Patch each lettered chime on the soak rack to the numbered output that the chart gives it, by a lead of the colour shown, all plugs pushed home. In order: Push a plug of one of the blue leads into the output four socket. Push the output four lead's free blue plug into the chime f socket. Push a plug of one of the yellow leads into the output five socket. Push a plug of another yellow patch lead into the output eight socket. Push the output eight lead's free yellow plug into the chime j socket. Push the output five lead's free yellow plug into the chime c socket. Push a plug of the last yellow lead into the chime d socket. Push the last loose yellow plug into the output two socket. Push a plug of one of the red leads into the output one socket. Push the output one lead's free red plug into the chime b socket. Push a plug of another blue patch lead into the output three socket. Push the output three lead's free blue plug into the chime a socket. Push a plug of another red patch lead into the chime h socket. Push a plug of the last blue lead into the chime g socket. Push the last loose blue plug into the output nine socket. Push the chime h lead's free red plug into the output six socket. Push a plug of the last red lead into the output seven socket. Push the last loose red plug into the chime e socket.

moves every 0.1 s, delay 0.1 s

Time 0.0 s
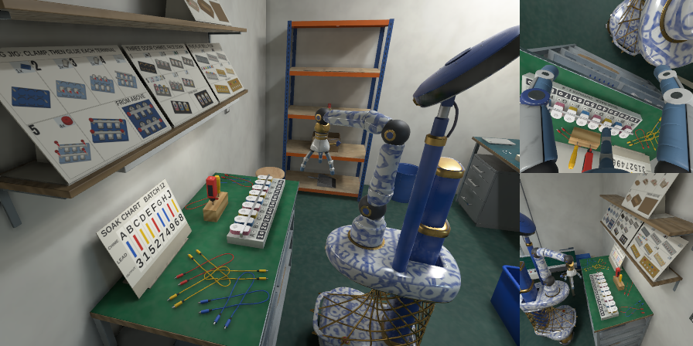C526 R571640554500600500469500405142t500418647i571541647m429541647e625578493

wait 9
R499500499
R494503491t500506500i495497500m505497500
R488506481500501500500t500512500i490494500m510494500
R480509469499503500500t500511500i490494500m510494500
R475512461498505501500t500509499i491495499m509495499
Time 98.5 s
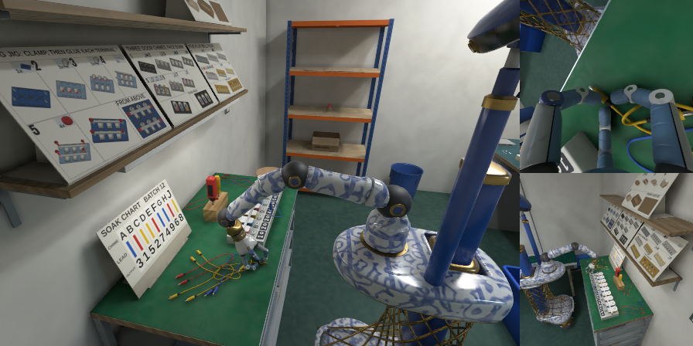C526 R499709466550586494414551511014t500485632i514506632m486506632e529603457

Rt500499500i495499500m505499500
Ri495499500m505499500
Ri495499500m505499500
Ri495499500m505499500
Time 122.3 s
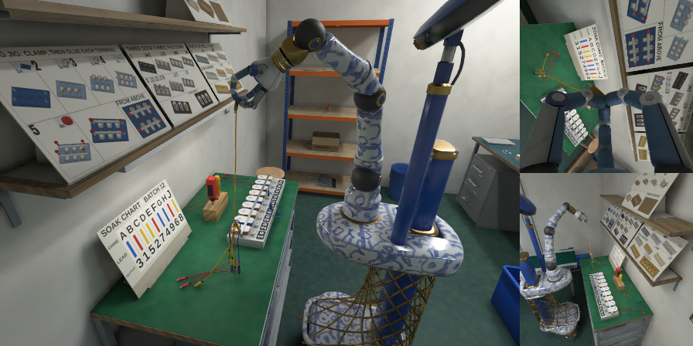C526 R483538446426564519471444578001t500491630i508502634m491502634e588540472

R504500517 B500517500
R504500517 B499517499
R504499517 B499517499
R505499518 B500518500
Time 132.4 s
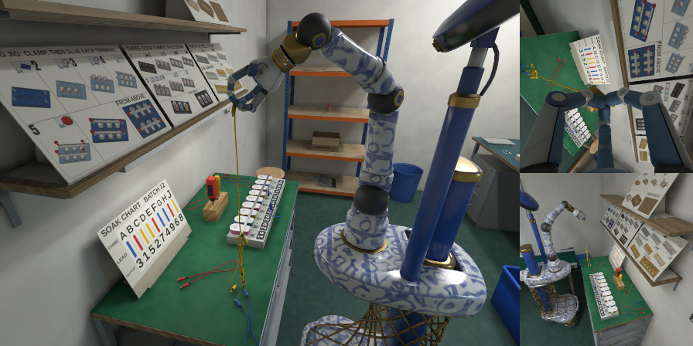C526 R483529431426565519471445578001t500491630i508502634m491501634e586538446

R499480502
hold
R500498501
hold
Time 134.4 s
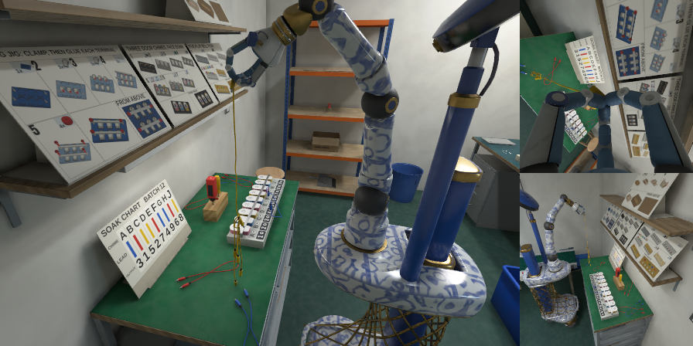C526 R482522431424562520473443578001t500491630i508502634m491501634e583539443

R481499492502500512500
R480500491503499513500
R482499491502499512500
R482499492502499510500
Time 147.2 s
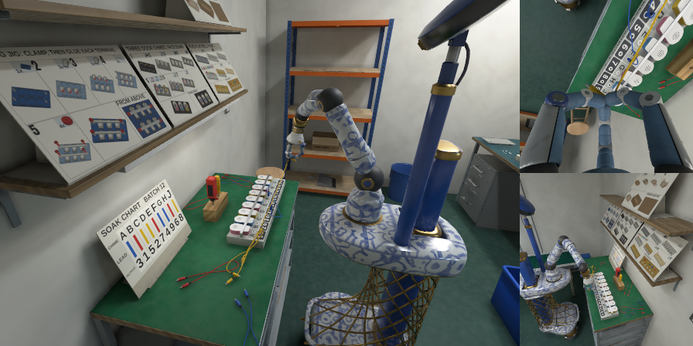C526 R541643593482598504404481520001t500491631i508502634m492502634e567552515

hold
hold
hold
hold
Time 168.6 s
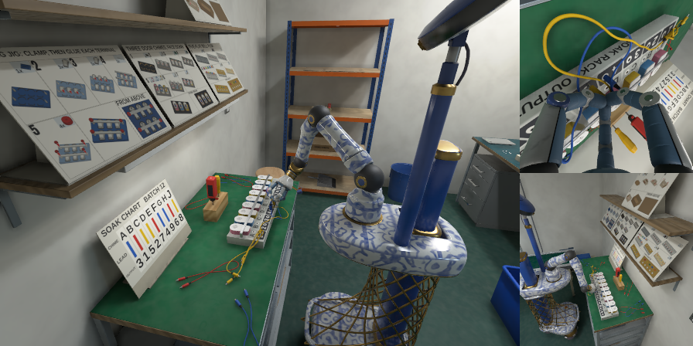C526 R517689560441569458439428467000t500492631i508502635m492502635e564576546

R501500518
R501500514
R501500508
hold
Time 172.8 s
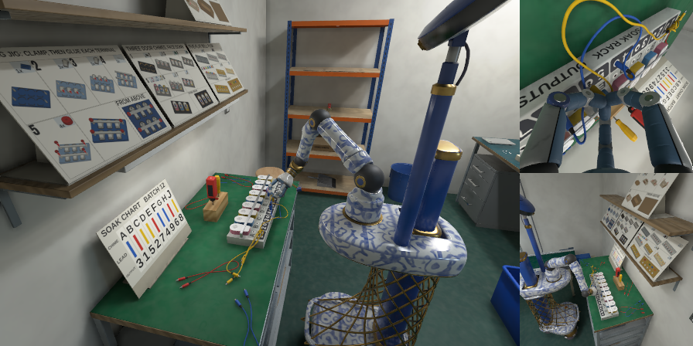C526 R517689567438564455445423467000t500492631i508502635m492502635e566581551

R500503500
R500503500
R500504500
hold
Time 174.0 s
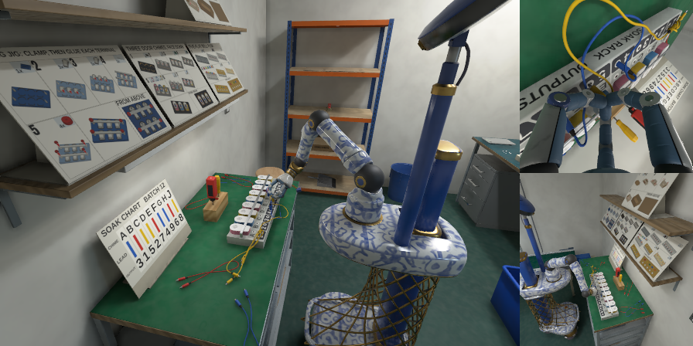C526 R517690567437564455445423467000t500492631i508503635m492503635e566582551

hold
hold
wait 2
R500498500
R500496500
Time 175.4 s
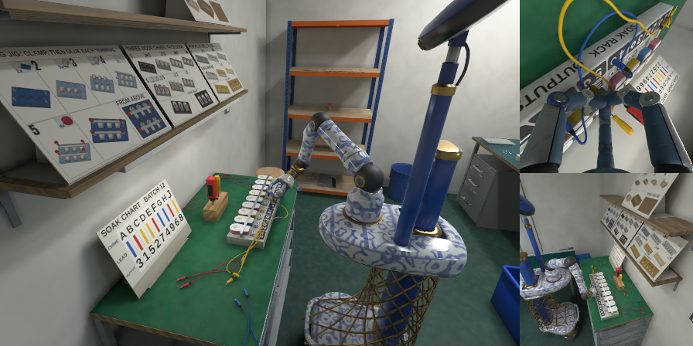C526 R517689567433556452451418472000t500492631i508502635m492502635e568585554

R500502501
R500502500
R500503500
hold
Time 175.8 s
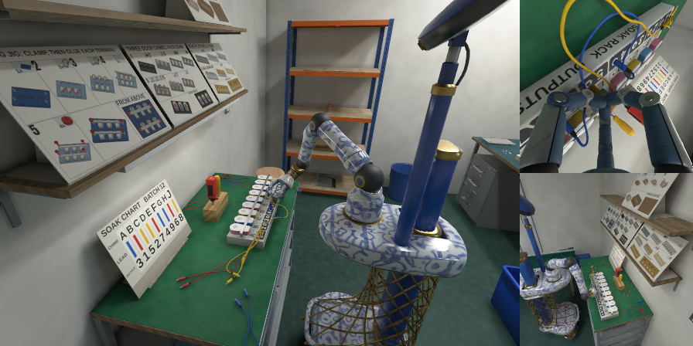C526 R516690567433556452451417472000t500492631i508502635m492502635e568586555

R500502500
hold
hold
hold
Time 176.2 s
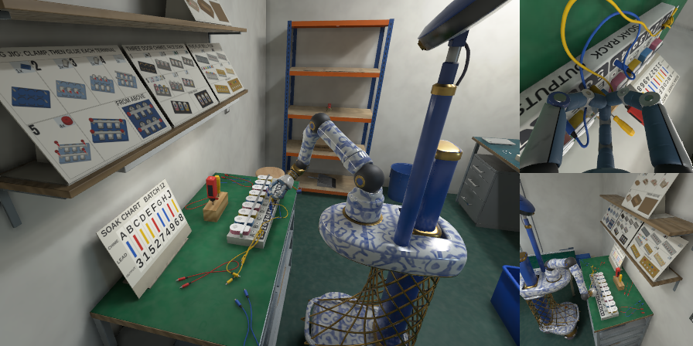C526 R516690567433556452451417472000t500492631i508502635m492502635e568586555

hold
R500502500501500498500
R501502500502500497500
R501502499504500495500
R500502500504500494500
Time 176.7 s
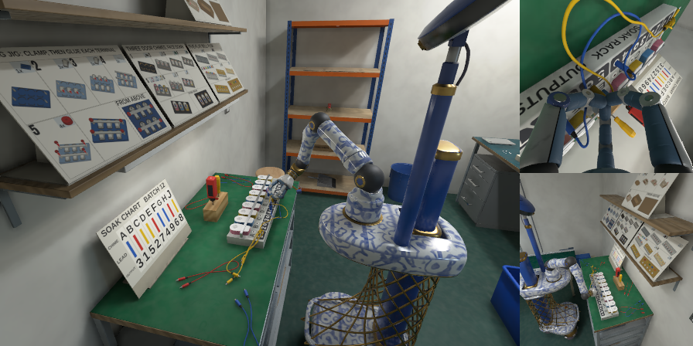C526 R517690567435560454448420469000t500492631i508503635m492502635e567584553

R500502500504500493500
R500502500504500493500
R501502500504500494500
R501503500503500496500
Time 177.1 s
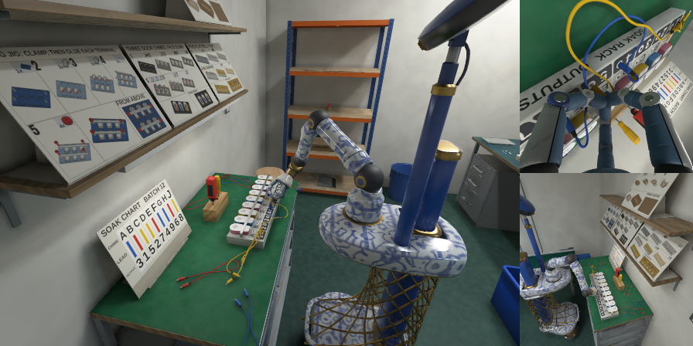C526 R517691567440568457442426465000t500492631i508503635m492503635e565581550

hold
R501502500501500499500
hold
hold
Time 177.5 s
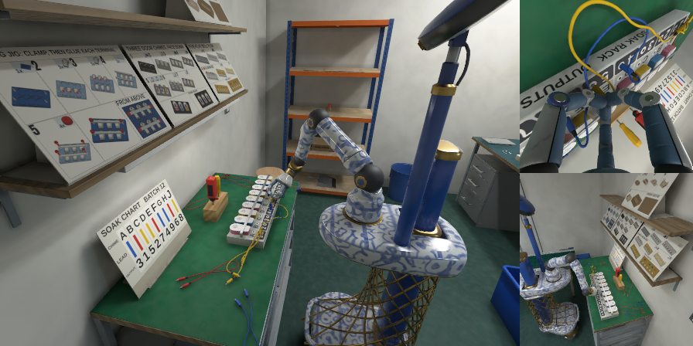C526 R517691567441569458441428464000t500492631i508503635m492503635e565580549

R500503500
R500505500
R500506500
R501507500
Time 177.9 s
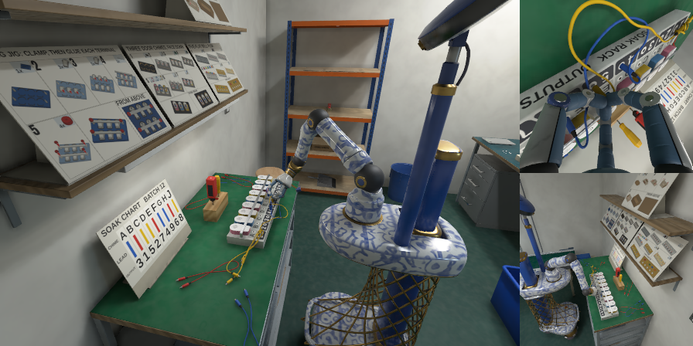C526 R517691567441569458441428464000t500493631i508503635m492503635e564580549

R501507500
R501508500
hold
hold
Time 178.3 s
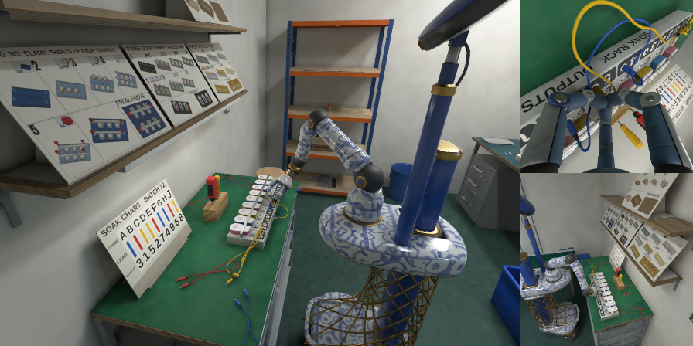C526 R517692567441569458441428464000t500493631i508504635m492503635e564581550

R500502500
R501501501
R501500501
R501499501
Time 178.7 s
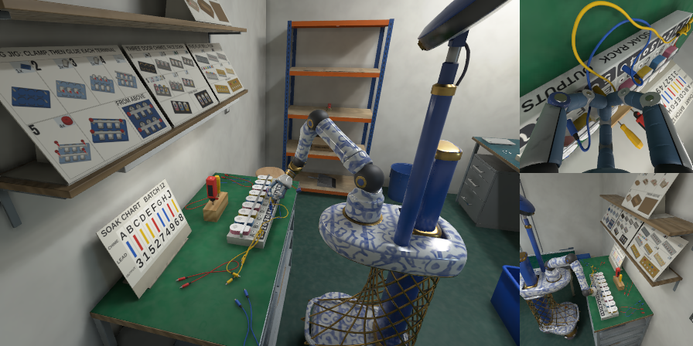C526 R517692567441569458441428464000t500493631i508503635m492503635e564581549

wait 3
Rt500503498i488495491m512495491
Rt500498499i495499494m505500494
Rt500492501i504505497m496505497
Rt500490502i508506498m493507498
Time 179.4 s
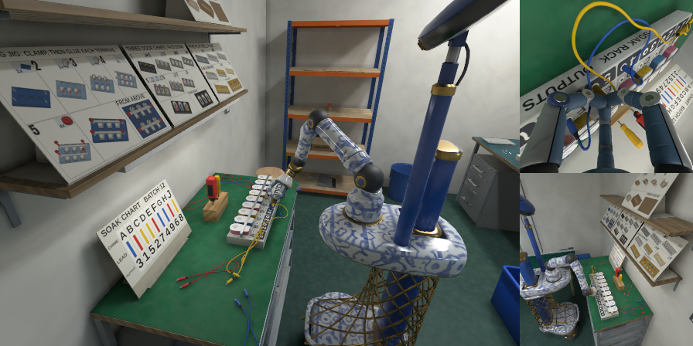C526 R517692567441569458441428464001t500491631i508503634m491503634e564581549

Rt500492502i508507499m492507499
Rm494504501
Ri502502500m498501500
hold
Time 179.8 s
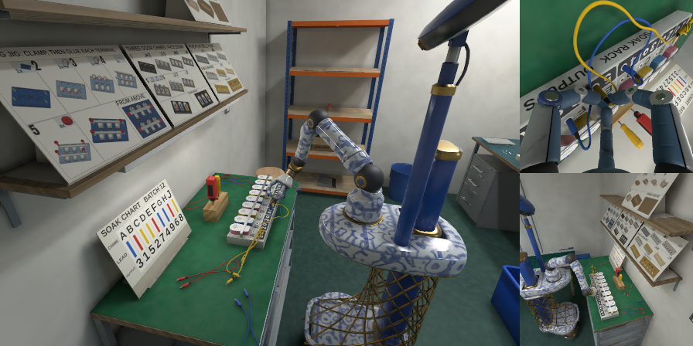C526 R517692567441569458440428464020t500482632i516509632m484509632e564581549

R503495501
R508488504
R510476503500500499500
R510463498500501497500e505472481
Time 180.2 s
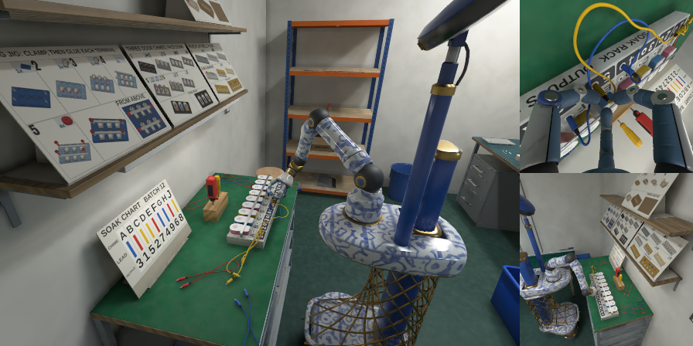C526 R519689568441570459440428464020t500482633i516510632m484509632e566577548

R504456487500501493500
R495458474499502489500
R487466464499502485500
R483474458499503484500
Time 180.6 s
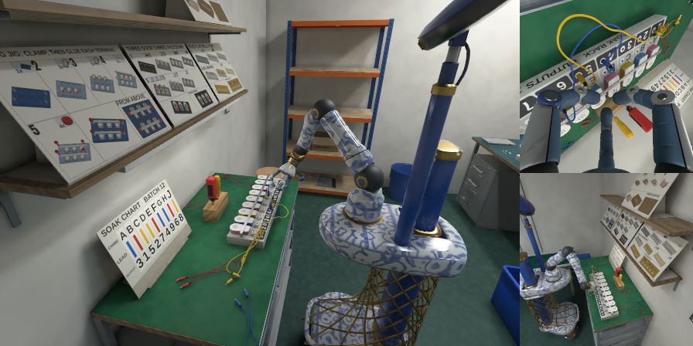C526 R520672562448576460432435466020t500482633i516510632m484509632e567562532

R481481454500503484500
R481487452500503484500
R481492451500503483500
R481495452501504484500
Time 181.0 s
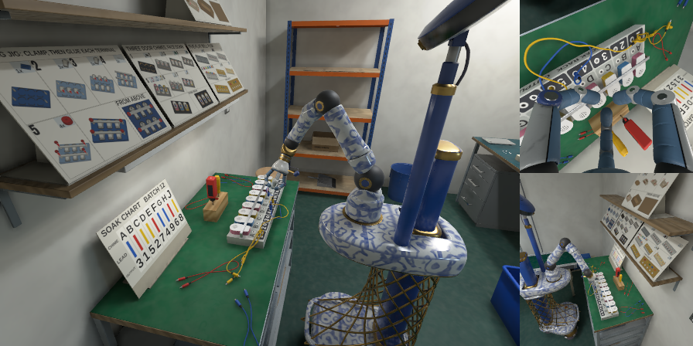C526 R512665543465586462417453470020t500482633i516510632m484509632e564554515

R481498452501504484500e488496464
R480499451501504484500
R481502453501503486500
R483503457501503489500
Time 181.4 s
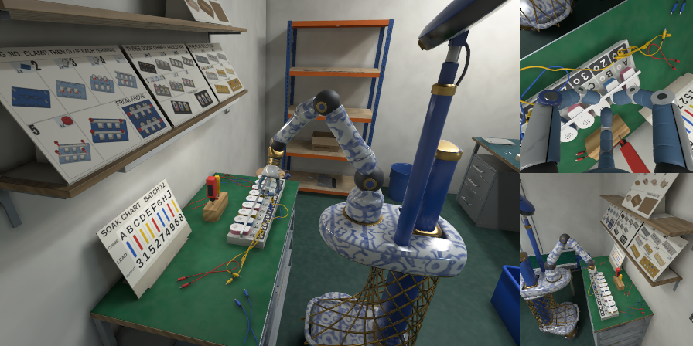C526 R505665523483592466407474474020t500482633i516510632m484509632e559553501

R487505466501502492500
R490508476
R495508486
R498505493
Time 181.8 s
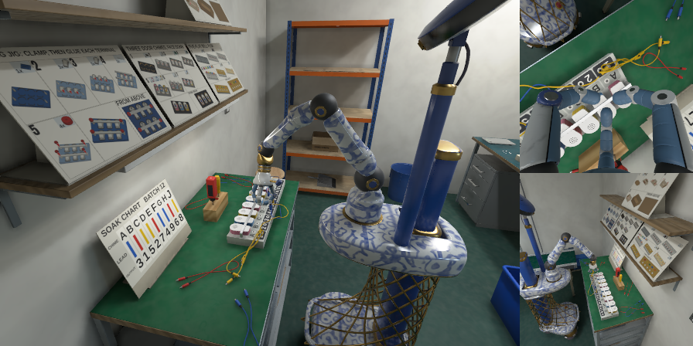C526 R500668509492594467404483476020t500482633i516510632m484509632e556555496

hold
hold
R500500500
R500500500
hold
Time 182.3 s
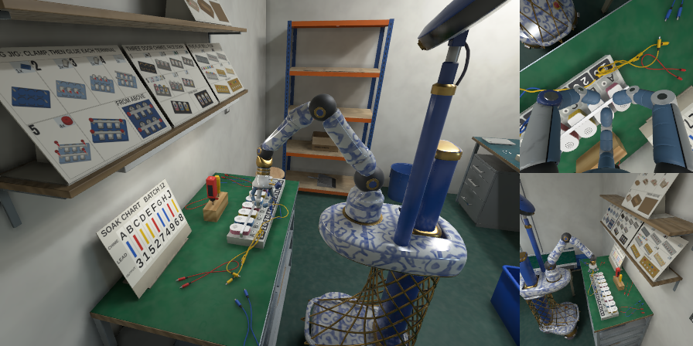C526 R500668509491594467404483476020t500482633i516510632m484509632e556555496

hold
B500502500
B499508500
B499518500
B498527501
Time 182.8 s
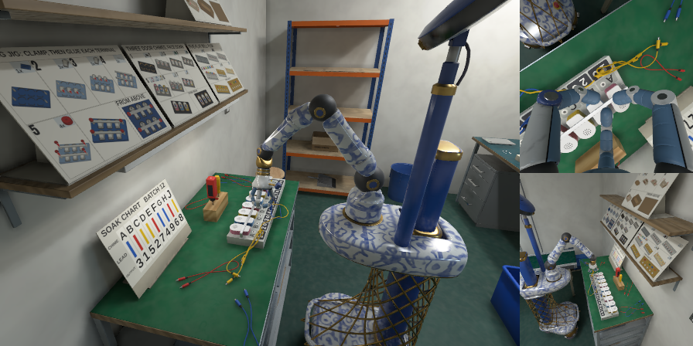C526 R499668506491594467405482476020t500482633i516510632m484509632e555555493

B497535501
B497542501
B497547501
B496550501
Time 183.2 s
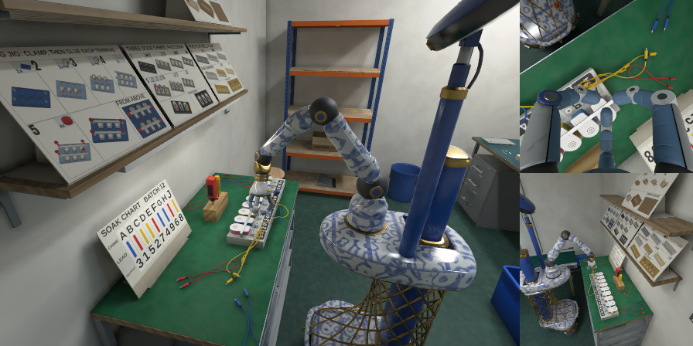C526 R496668489491594467405483476020t500482633i516510632m484509632e552555476

B496550501
B497548501
B497544502
B497539501
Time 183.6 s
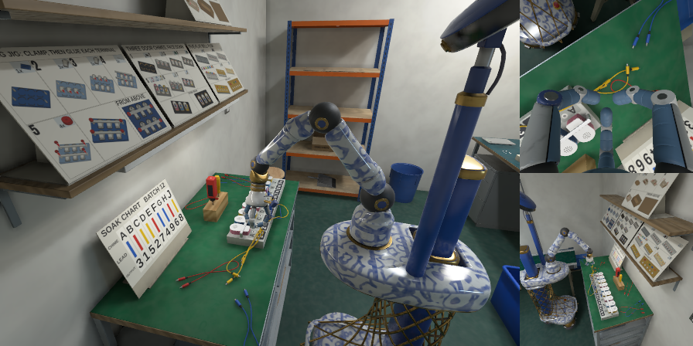C526 R493668466492594467405483475020t500482633i516510632m484509632e549555456

B497532501
B498523501
B499514500
hold
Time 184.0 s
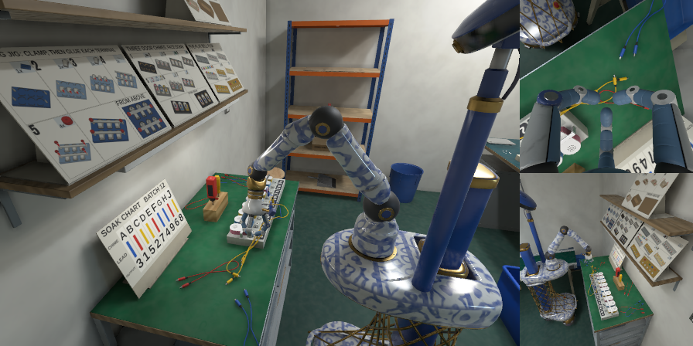C526 R492668458491594467405483475020t500482633i516510632m484509632e548555446

hold
hold
hold
hold
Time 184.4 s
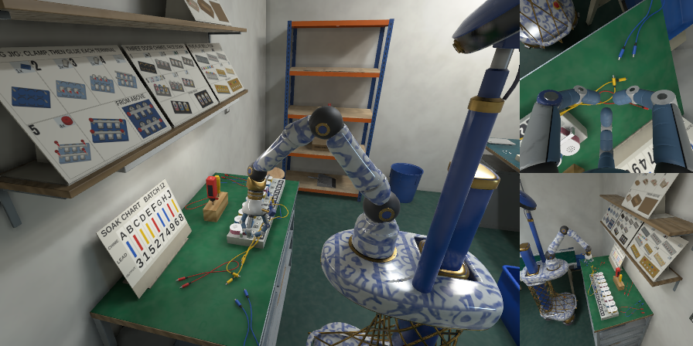C526 R492668458491594467405483475020t500482633i516510632m484509632e548555446

R491506493505496499500t500497500i502501500m497501500
R482511486511491497500
R477514480516486495500
R478514480519483494500
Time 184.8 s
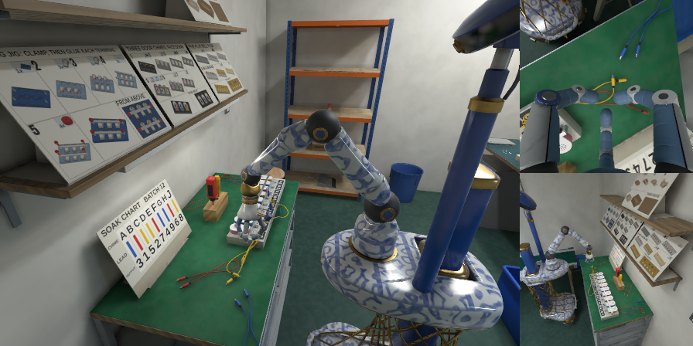C526 R486672454499598479408491463025t500479633i517510632m482510632e543559439

R478514481520482493500
R478515481520481491500
R478515481519481490500
R478515481519481489500
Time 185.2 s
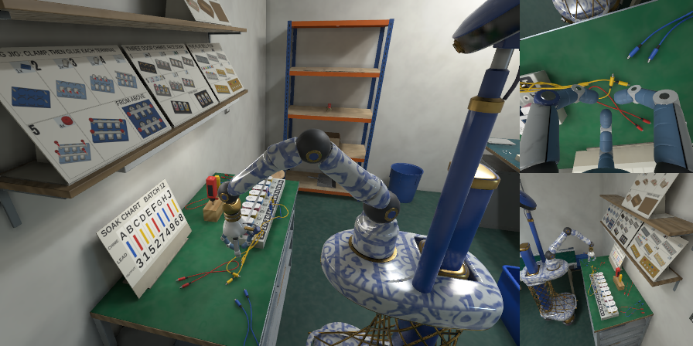C526 R477678447513599507421515440026t500479633i518511632m481510632e534570424

R478515481518482487500
R478516481517483486500
R479518483515485487500
R483519486512488489500
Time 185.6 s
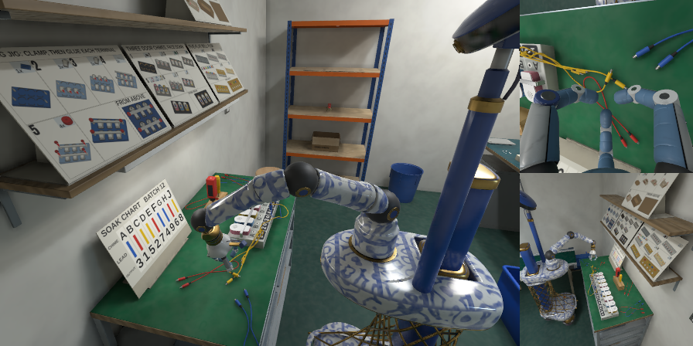C526 R468684440526590535443544430026t500479633i518511632m481510632e524591412

R489519491507492493500
R494517495
R498511499
R499506500
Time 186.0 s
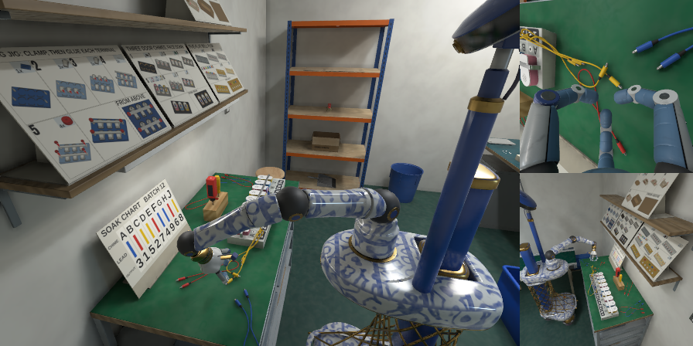C526 R465691437529586543451552430026t500479633i518511632m481510632e521603411

hold
hold
hold
R505509504500503500500
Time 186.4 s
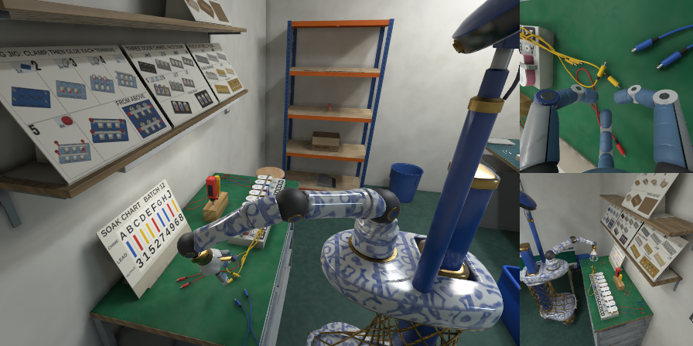C526 R465692437529586542451551430026t500479633i518511632m481510632e521603411

R509519509500506500500
R511525511500508500500e497511502
R511524510500508500500
R507522507500506500500
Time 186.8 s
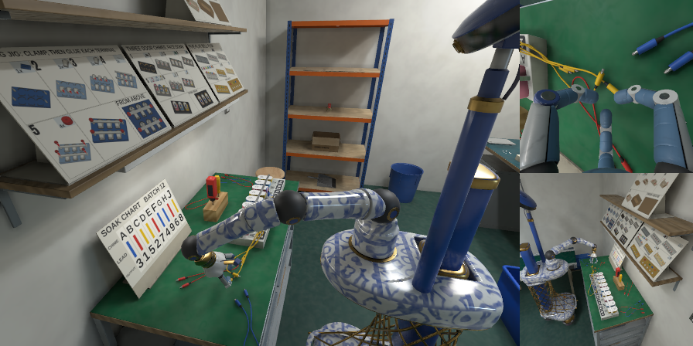C526 R469701441533586540444552435026t500479633i518511632m481510632e520607412

R504518504500504500500
R502514502
R500511500
R500510500
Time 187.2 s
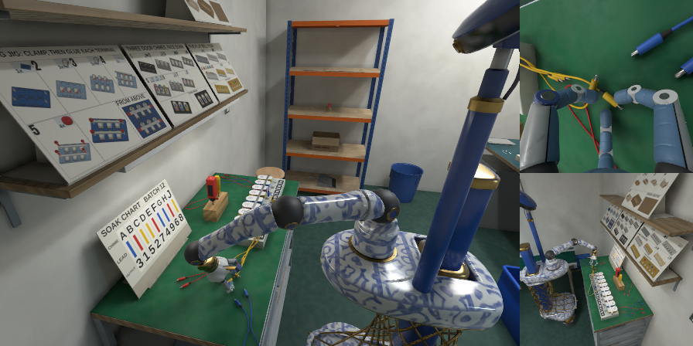C526 R470707442535585538442552437026t500479633i518511632m481510632e518612413

R500510500
R500507500m500501501
Ri501502502
Rm501504502
